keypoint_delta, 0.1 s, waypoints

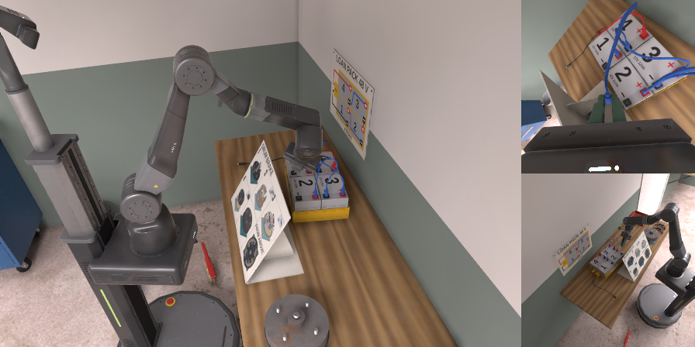R 81 773 1040, -10 81 58, 86 36 -36, 12. Base. Camera 1013, -4 61 79, 100 6 0

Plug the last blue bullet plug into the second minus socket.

R518522474500497502484484520 B500501500
